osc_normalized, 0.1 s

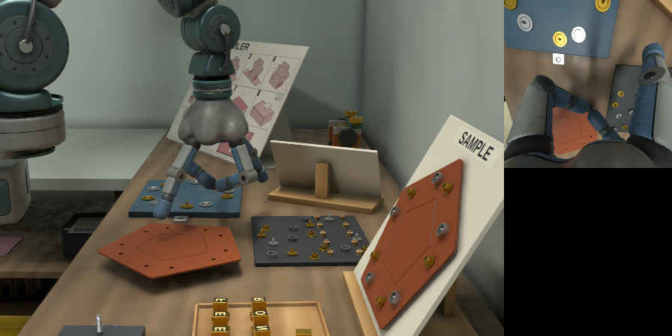R 443 -102 61, 2 0 -100, 41 -91 1, 6, tips 0 -12 128, 115 0 145, 0 13 128, -115 0 145. Base. Camera 81 -976 358, 42 87 -26, 90 -44 0

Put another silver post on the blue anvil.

[0.021, 0.136, -0.009, -0.001, 0.004, -0.021, 0.96, 0.000, 0.000, 0.000, 0.000, 0.000, 0.000, 0.000, 0.000, 0.000, 0.000, 0.000, 0.000, 0.000, 0.000, 0.000]
